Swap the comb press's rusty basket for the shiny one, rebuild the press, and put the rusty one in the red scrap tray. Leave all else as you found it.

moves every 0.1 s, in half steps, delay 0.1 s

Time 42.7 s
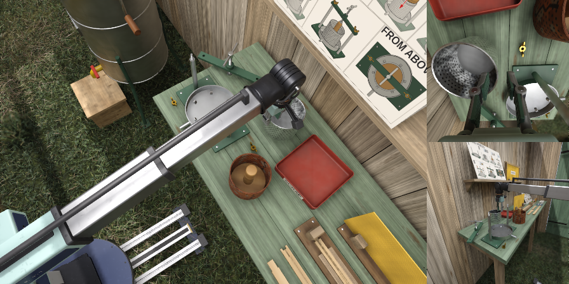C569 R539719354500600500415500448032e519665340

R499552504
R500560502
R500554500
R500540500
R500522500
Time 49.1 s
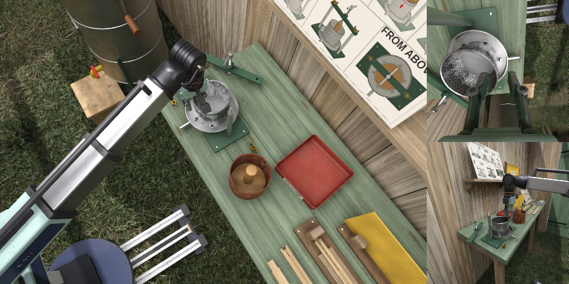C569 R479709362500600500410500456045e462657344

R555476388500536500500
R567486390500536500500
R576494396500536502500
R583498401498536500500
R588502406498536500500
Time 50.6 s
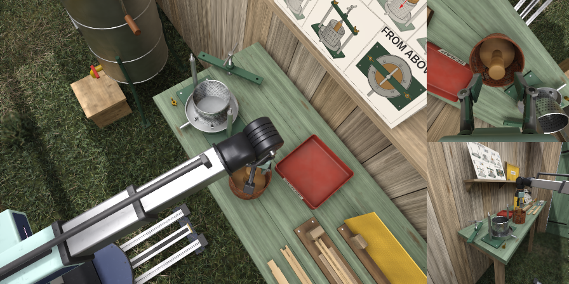C569 R520710310500600500403500523058e498658299

hold
hold
hold
R500514500
R502528500
R502546500
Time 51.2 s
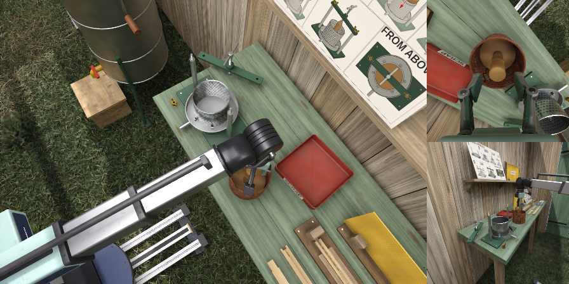C569 R520712309500600500403500523058e498659299

R502554500
R500550500
R500538500
hold
R500508500
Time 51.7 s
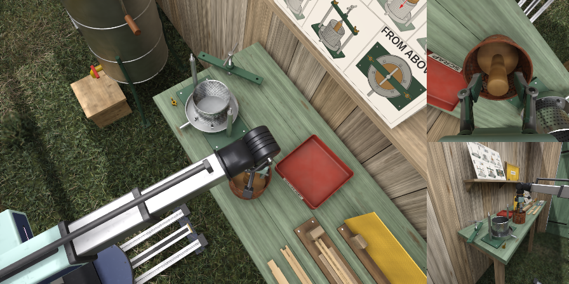C569 R521722310500600500403500523058e498667299

hold
R500502500500500500465
hold
R500500500
hold
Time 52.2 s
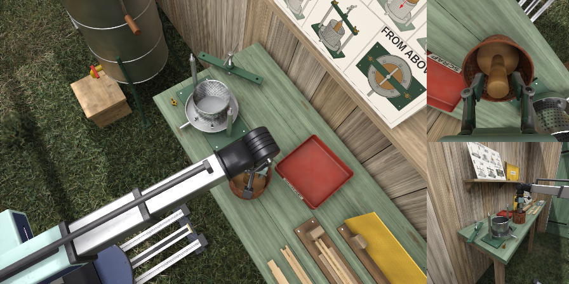C569 R521722310500600500403500523040e498668299

hold
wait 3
R500474500
R500446500
R500408500
R500380500
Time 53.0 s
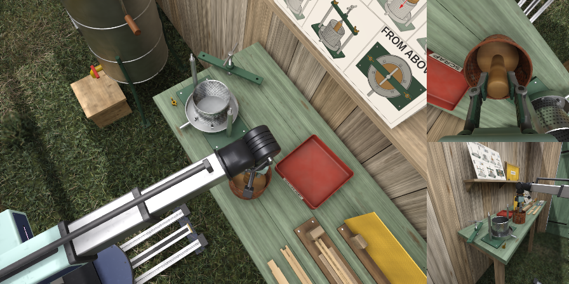C569 R521719310500600500403500523033e499665299

R500364500
R496360501
R485368505500504500500
R467382514500508500500
R435414531500510500500
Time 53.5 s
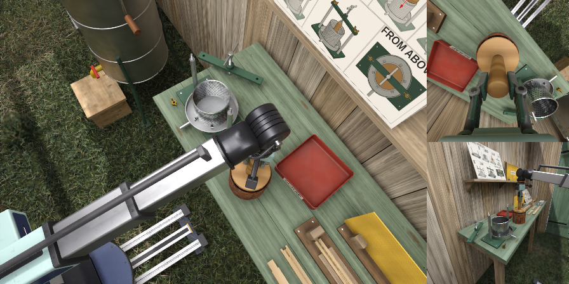C569 R520692310500600500403500524033e498642299

R408446546500510500500
R388480557500510500500
R381500564500510500500
R385514575500510500500
R392518588500510502500
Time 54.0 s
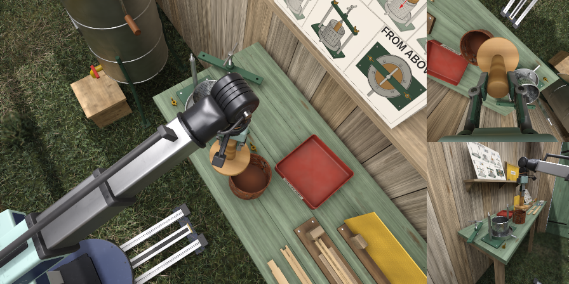C569 R501681319500600500405501531033e481632307

R412516604502512502500
R430514617502512502500
R458510629502512500500
R483506635500510500500
R509502638500510500500
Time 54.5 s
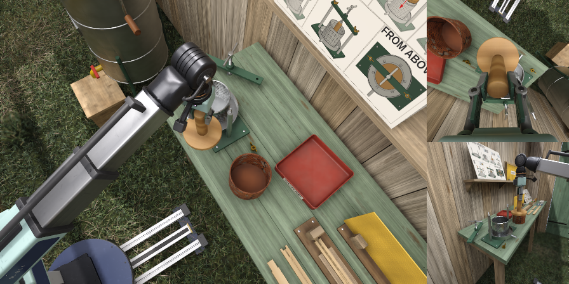C569 R483684342500600500408500539033e465635326

R526500635500510500500
R536508626502510500500
R539516611502510500500
R528526578
R518530546500504500500
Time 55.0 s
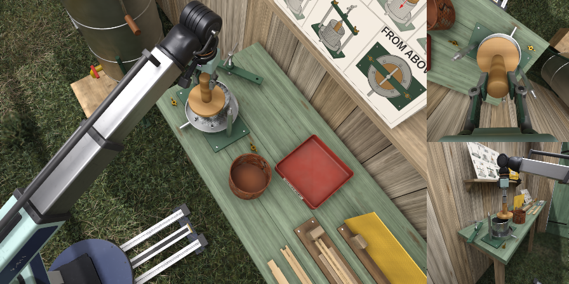C569 R488686370500600500411500546033e471636352

R507524518
hold
R500502500
hold
hold
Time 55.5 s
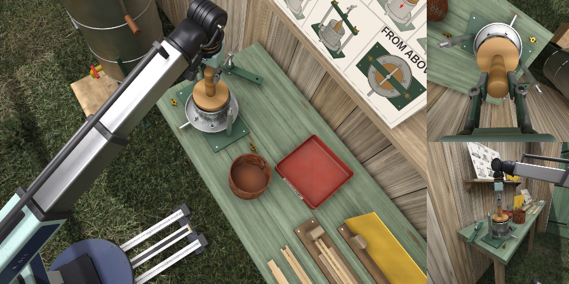C569 R490690375500600500412500547033e474640358

R500510500
R500524500
R500544500
R500564500
R500586500
R500602500
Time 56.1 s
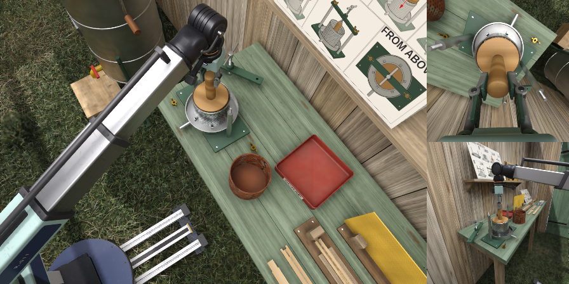C569 R490697375500600500412500547033e474646358

R500598500
R500582500
R500558500
R500538500
hold
